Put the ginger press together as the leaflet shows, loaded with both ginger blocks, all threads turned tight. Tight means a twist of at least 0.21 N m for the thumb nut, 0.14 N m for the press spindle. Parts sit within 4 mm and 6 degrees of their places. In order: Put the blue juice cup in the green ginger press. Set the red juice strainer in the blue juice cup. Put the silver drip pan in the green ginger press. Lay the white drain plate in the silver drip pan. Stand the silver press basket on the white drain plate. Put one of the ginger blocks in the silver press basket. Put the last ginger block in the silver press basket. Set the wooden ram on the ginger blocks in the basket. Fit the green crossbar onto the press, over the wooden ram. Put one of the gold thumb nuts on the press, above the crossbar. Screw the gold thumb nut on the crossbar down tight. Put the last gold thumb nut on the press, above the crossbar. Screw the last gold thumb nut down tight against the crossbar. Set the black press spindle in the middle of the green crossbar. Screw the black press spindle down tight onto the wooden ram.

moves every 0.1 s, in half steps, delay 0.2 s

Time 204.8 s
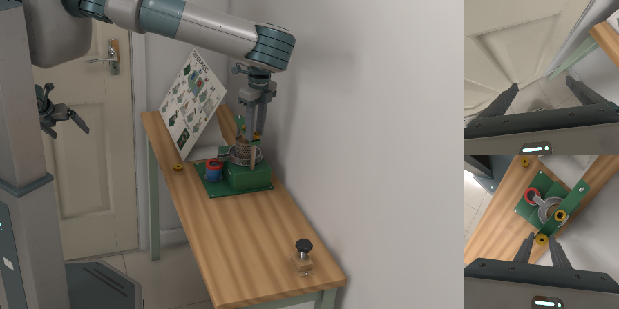C531 R529721631500600500551500586040e528618554 L358775717529581550596473488128e266689651

R497496500500358500500e504490505
R497498500500358500500
R497496500500358500500
R497498498500358500500
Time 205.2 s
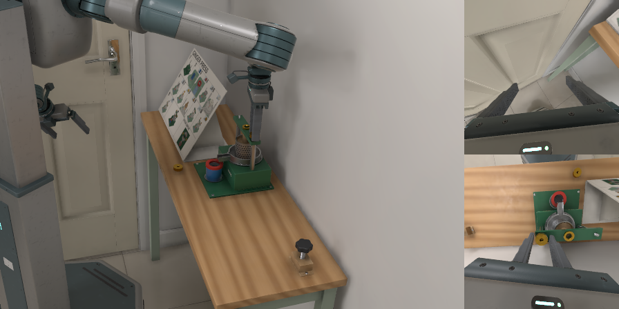C531 R529721631500600500468500595040e528616555 L358775717529581550596473488128e266690651

R498496499500358500500
R498498499500358500500
R497498500500358500500
R497498500501356498500e502492504
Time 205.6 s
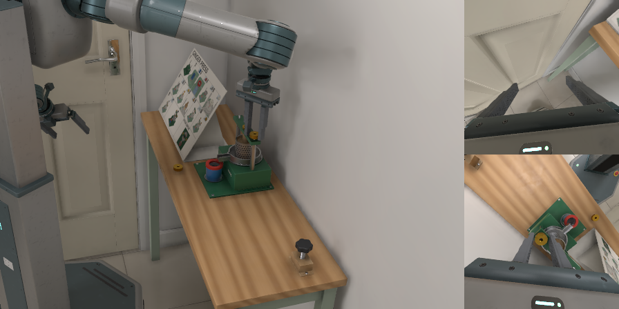C531 R529721631500600500404500528040e528616555 L358775717529581550596473488128e266690651

R497496500501356498500
R498496499501358498500
R497498498500358500500
R497498498500358500500
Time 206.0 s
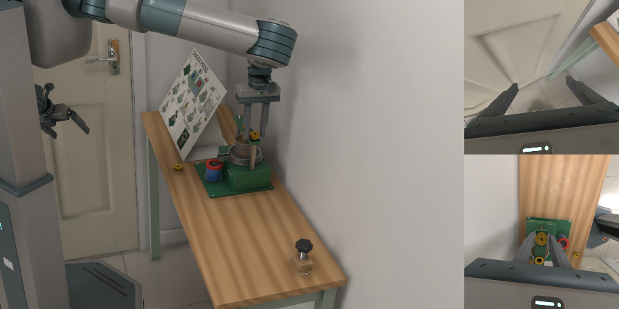C531 R529721631500600500411500455040e528615555 L358775717529581550596473488128e266690651

R497498500500358500500e502496507
R497498500500358500500
R497496500500358500500
R497496500500358500500
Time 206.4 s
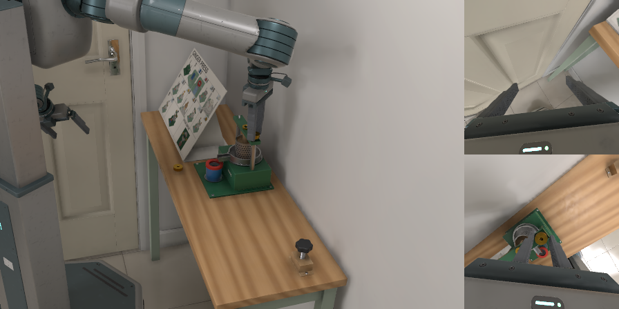C531 R529721631500600500475500403040e529615556 L358775717529581550596473488128e266690651

R497496500501358498500e502492504
R497498500501360498500
R497498498500396500500
R497498498500442500500
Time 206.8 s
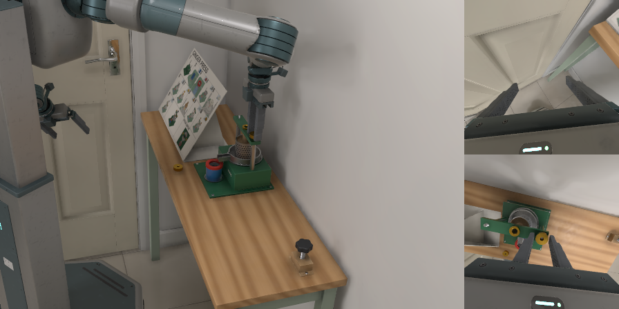C531 R529720631500600500557500418040e529614556 L358775717529581550596473488128e266690651

hold
hold
hold
R497498500500548500483
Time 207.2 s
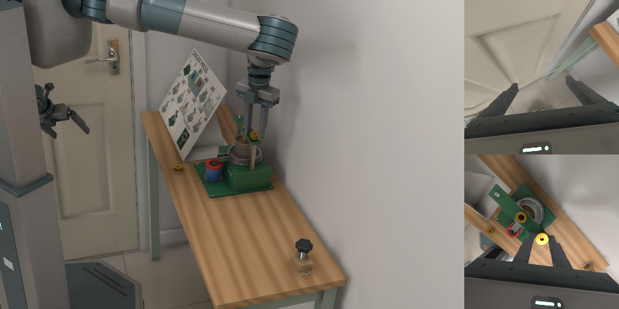C531 R529721631500600500582500443040e529613556 L358775717529581550596473488128e266690651

R497498500500596500500
R497498500500632500500
R497498500500640500500e500500500
R497498500500642500500
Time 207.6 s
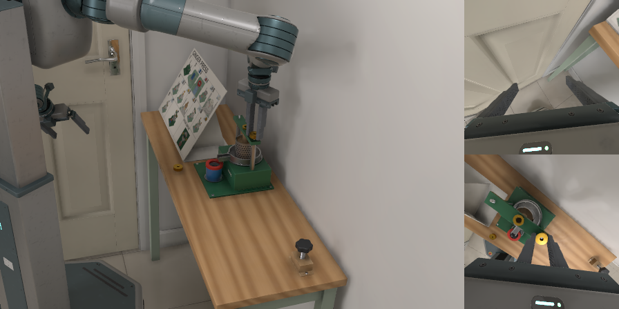C531 R529721631500600500559500419030e529614556 L358775717529581550596473488128e266690651

R497498500500642500490
R497498500500642500500
R497498500500642500500
R497498498500642500500
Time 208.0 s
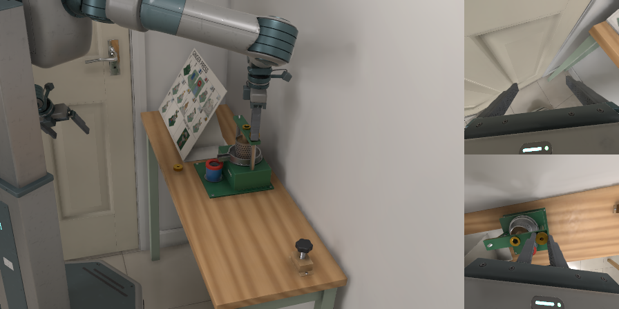C531 R529721631500600500468500405030e529615556 L358775717529581550596473488128e266689651

R497498498500642500500e500500497
R497498498500642500500
R497498498500642500500
R496498499500642500500
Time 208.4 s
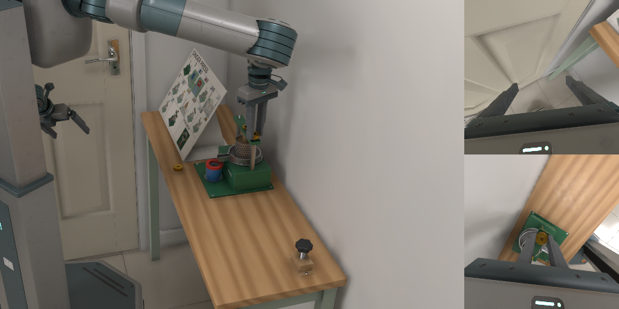C531 R529721631500600500412500452030e528615555 L358775717529581550596473488128e266689651

R496498499500642500500
R496498499500642500500e500502500
R494498498500642500500
R494498498500642500500
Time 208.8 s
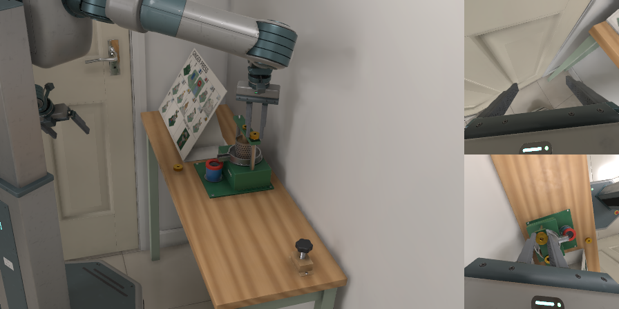C531 R529721631500600500410500544030e528617555 L359775717529581550596473488128e266689651

R494498498500642500500
R494498498500642500500
R494498498500642500500e500502500
R494498498500642500500
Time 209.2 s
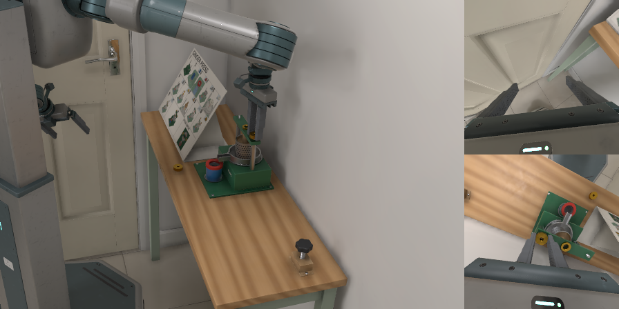C531 R529721631500600500464500593030e528617554 L359775717529581550596473488128e266689651

R493498500500642500500
R493498500500642500500
R493498500500642500500e500502500
R494498501500638500500
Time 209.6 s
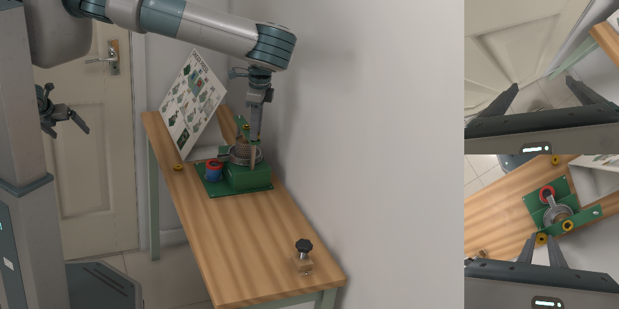C531 R529721631500600500547500588030e528618554 L358775717529581550596473488128e266689651

R494498501500604500500
hold
R494498501500520500500
hold
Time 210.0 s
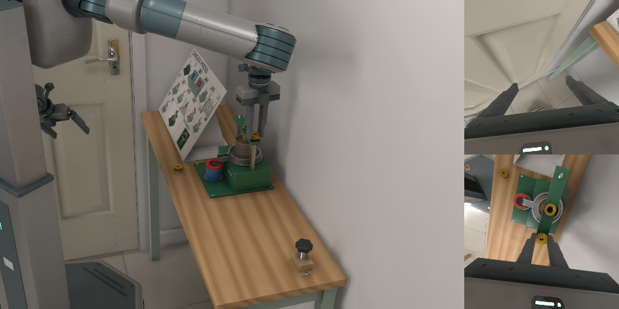C531 R529721631500600500594500533030e528618554 L358775717529581550596473488128e266689651

hold
R494498501502452501510
R494498501500404500500
R496498499500366500500
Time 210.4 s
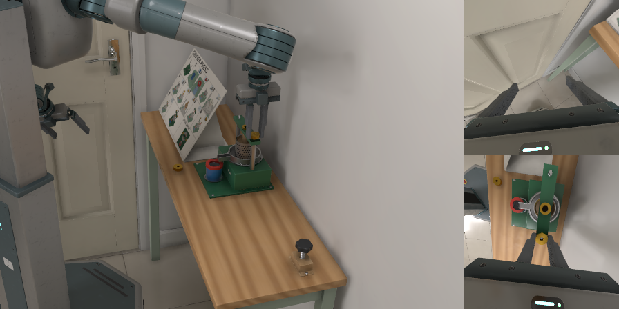C531 R529721631500600500596500530030e528618554 L358775717529581550596473488128e266690651

R497498500500358500500e504490505
R498498499500358500500
R499496502500358500500
R497496500500358500500
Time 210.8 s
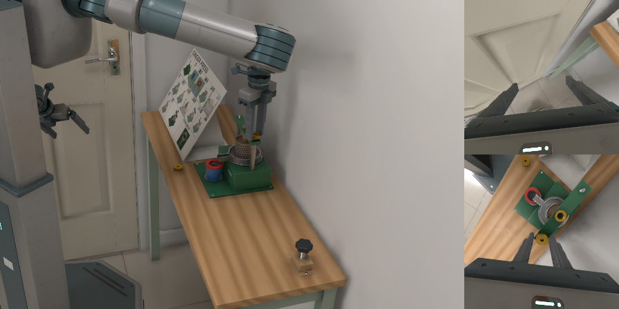C531 R529721631500600500540500592040e528617554 L358775717529581550596473488128e266690651

R496498499500358500500
R498498499500358500500
R498498499500358500500e502494504
R498496499501356498500
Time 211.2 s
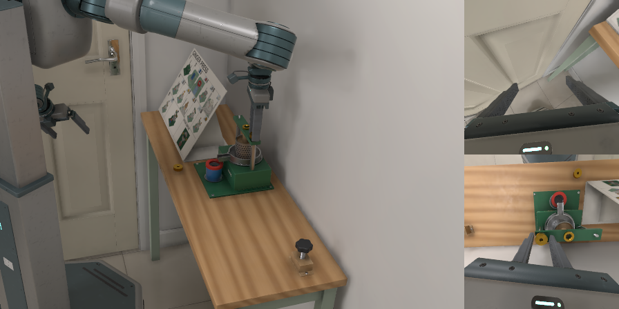C531 R529721631499600500467500594040e528617554 L358775717529581550596473488128e266690651

R497496500501356498500
R496498499501358498500
R496498499500358500500e502496507
R497498500500358500500
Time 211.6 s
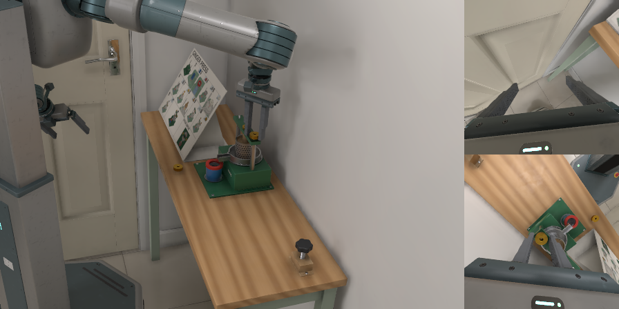C531 R529721631500600500407500536040e528616554 L358775717529581550596473488128e266689651

R499496502500358500500
R498498499501358498500
R497498498501358498500e502492504
R497498498501358498500
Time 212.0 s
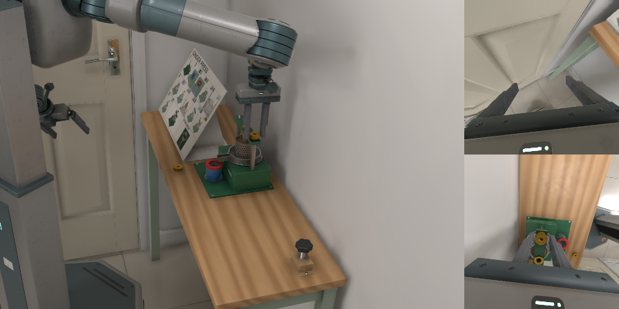C531 R529721631499600500411499454040e528616555 L358775717529581550596473488128e266689651

R497496500501358498500
R497498500500358500500
R497498500500358500500
R497498500500358500500
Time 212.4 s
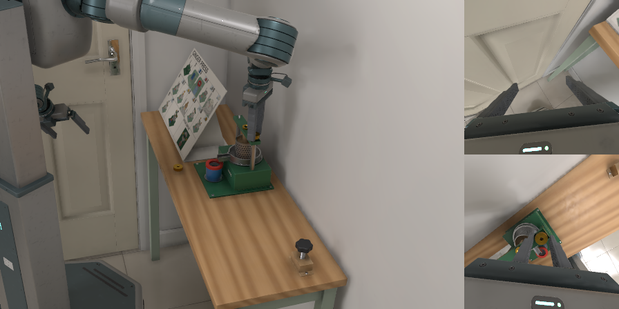C531 R529721631500600500477500403040e529615555 L358775717529581550596473488128e266689651

R498496499501358498500e502492504
R498496499501360498500
R498496499501396498500
R496498499500442500500
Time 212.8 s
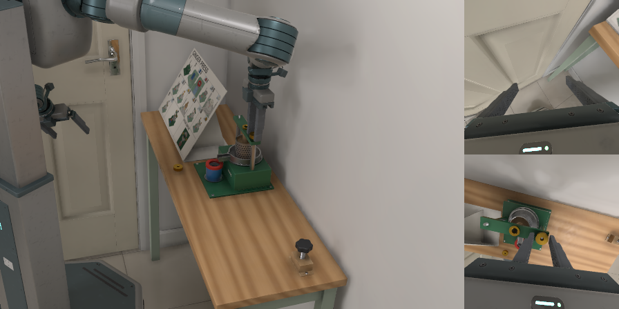C531 R529721631500600500558500419040e529614556 L358775717529581550596473488128e266690651

hold
R497498500
hold
R497498500500504500483
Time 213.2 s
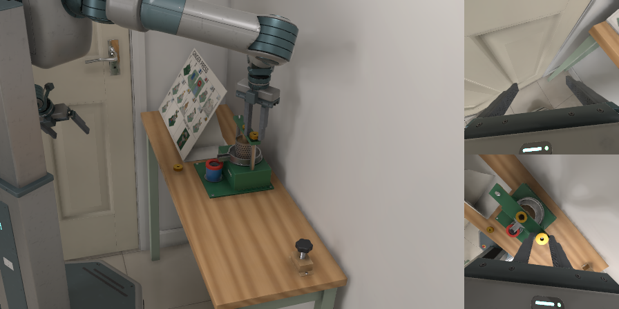C531 R529721631500600500583500445040e529613556 L358775717529581550596473488128e266690651

R497498500500538500500
R496498499500584500500
R496498499500622500500
R496498499500638500500e500500500
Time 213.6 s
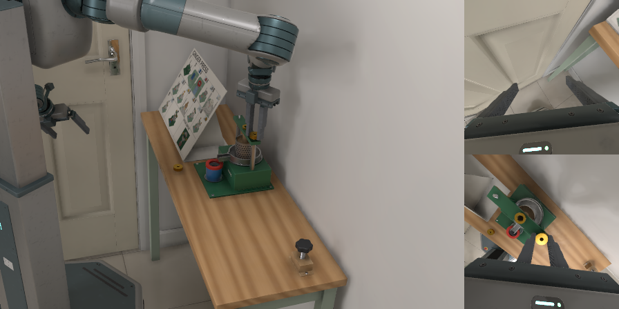C531 R529721631500600500571500429031e529614556 L359775717529581550596473488128e266690651

R496498499500642500490
R496498499500642500500
R496498499500642500500
R496498499500642500500
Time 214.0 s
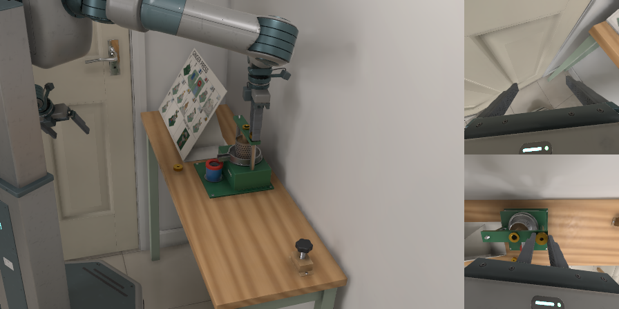C531 R529721631500600500495500400031e529614556 L358775717529581550596473488128e266690651

R496498499500644500500
R496498499500644500500e500502500
R496498499500644500500
R496498499500642500500
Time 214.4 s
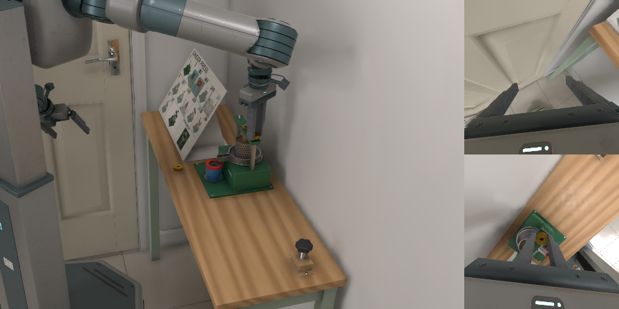C531 R529721631500600500421500439031e528616555 L358775717529581550596473488128e266690651

R496498499500642500500
R496498499500642500500
R496498499500642500500e500502500
R496498499500642500500
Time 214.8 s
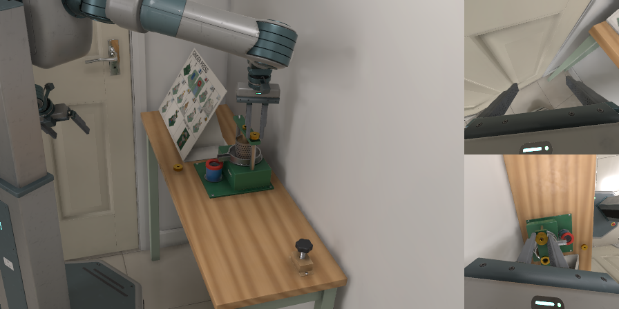C531 R529721631500600500402500519031e528616555 L359775717529581550596473488128e266690651

R496498499502642501500
R496498499502642501500
R494498498500642500500
R494498498499642502500e500502500
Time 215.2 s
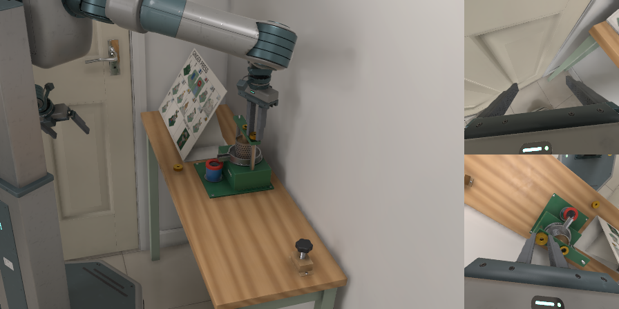C531 R529721631500600500450500587031e528617554 L358775717529581550596473488128e266689651

R494498498502644501500
R496498499502644501500
R494498501502642501500
R494498501502642501500e500502500
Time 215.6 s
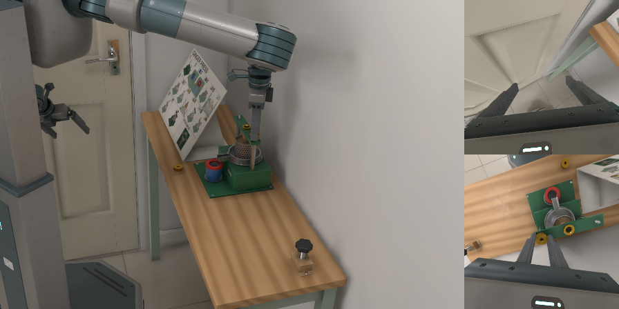C531 R529721631500600500533500594031e528618554 L358775717529581550596473488128e266689651

R494498501502642501500
R494498501500614500500
R494498501500566500500
R494498501500526500500
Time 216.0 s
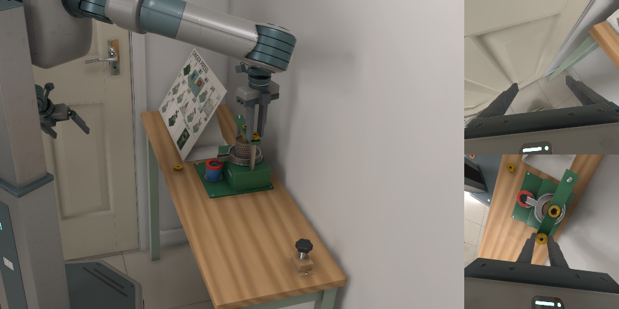C531 R529721631500600500592500540031e528618554 L359775717529581550596473488128e266690651

hold
hold
R496498499500490500510
R496498499500452500509
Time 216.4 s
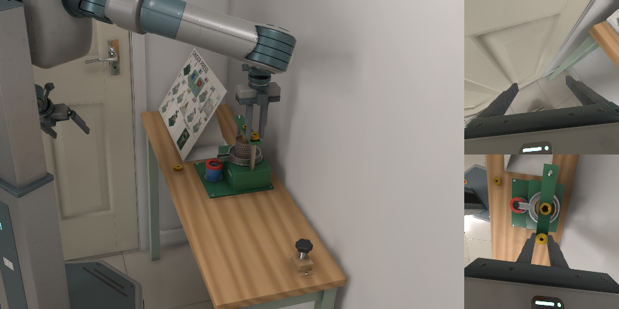C531 R529721631500600500596500529031e528618554 L359775717529581550596473488128e266690651

R496498499500406500500
R497498500500372500500
R497498500500360500500e502494504
R498498499500358500500
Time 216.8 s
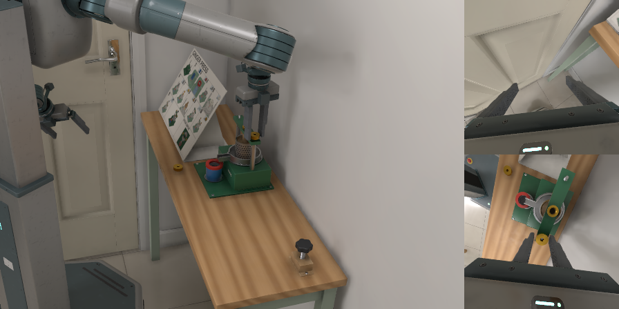C531 R529721631500600500574500567040e528619554 L358775717529581550596473488128e266690651

R498496499500358500500
R498496499500358500500
R497496500500358500500e504490505
R497498500500358500500
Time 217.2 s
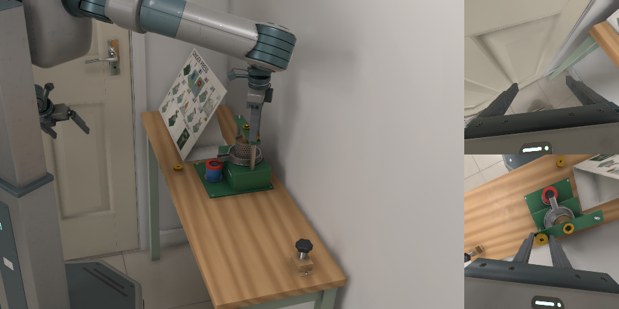C531 R529721631500600500498500600040e528618554 L358775717529581550596473488128e266689651

R497498500500358500500
R497498500500358500500
R497496500500356500500
R498496499500356500500
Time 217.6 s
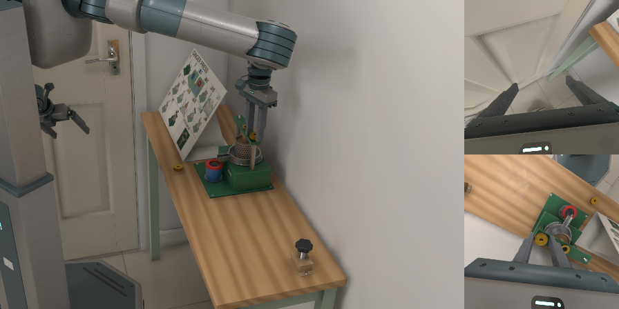C531 R529721631500600500423500564040e528616555 L358775717529581550596473488128e266690651

R498498499501358498500e502492504
R498498499501358498500
R497498500501358498500
R496498499500358500500
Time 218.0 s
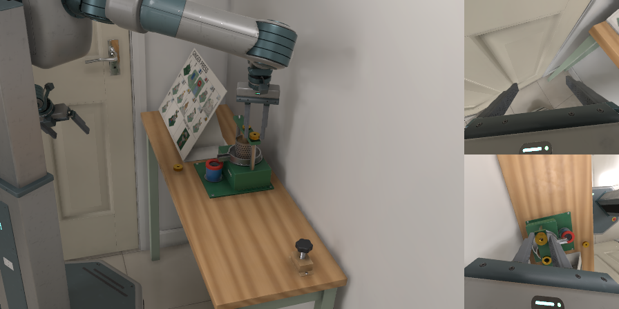C531 R529721631500600500401500484040e528615555 L358775717529581550596473488128e266690651

R497498500500358500500
R498498499500358500500
R497496500501358498500e502492504
R497496500501358498500
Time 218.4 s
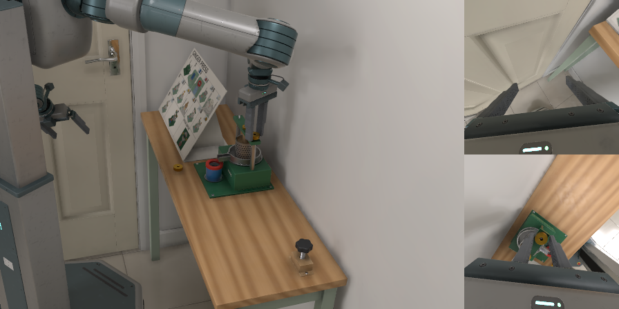C531 R529721631499600500448500415040e529615555 L358775717529581550596473488128e266690651

R497496500501358498500
R497498498500358500500
R497498498500358500500
R497498498500360500500e502494504
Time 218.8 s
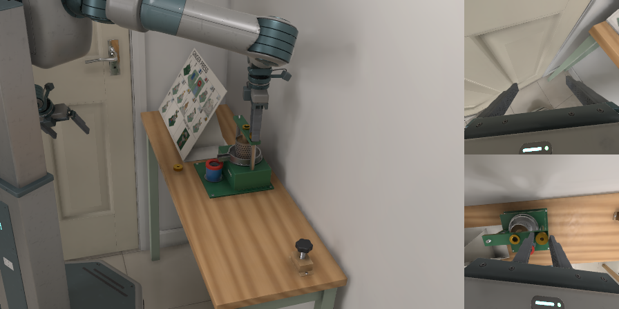C531 R529721631500600500540500408040e529614556 L358775717529581550596473488128e266690651

R497498500500396500500
R497498500500442500500
hold
hold
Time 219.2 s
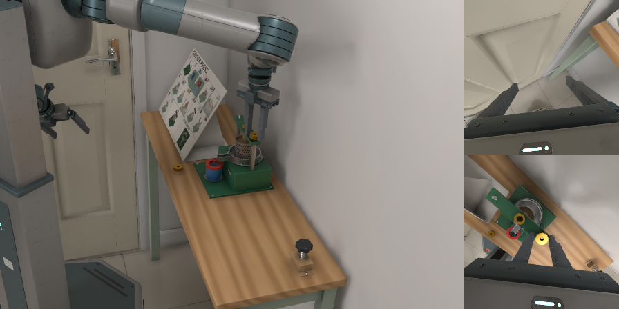C531 R529721631499600500583500444040e529614556 L358775717529581550596473488128e266690651

hold
R498496499501548498483
R497498500501596498500
R497498500500632500500
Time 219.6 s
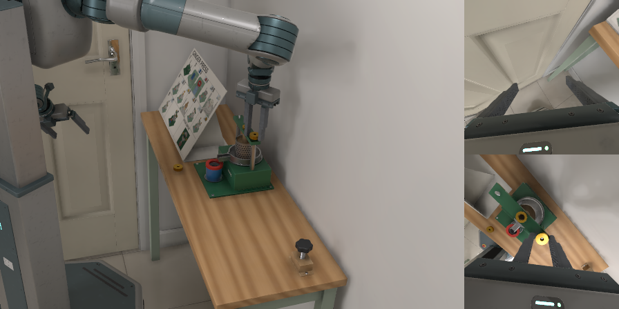C531 R529721631500600500580500440031e529614556 L358775717529581550596473488128e266690651

R497498500500640500500e500502503
R497498500500642500500
R497498500500642500500
R496498499500642500500
